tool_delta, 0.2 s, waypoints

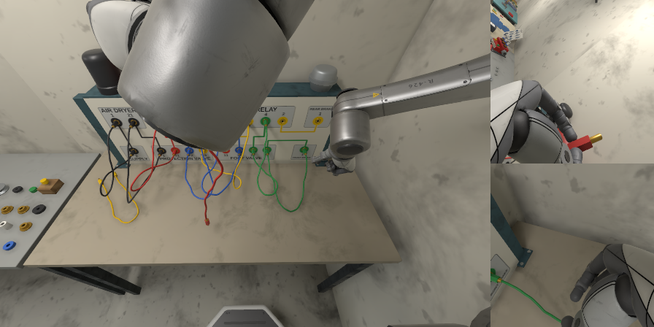R 253 460 424, -36 83 43, 92 39 1, 10, tips 17 32 122, 18 69 124, 7 47 80, -11 43 71. L -118 53 331, 8 7 99, 100 -5 -8, 2, tips 17 -37 123, 19 -61 123, 7 -49 68, -11 -47 60. Base. Head -1 47. Camera 703, 0 73 68, 100 0 0

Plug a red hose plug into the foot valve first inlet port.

R500500500500500500499t500500500i500500500m500500500r500500500 L500500500500500500498t496489496i501509496m500500500r500500500
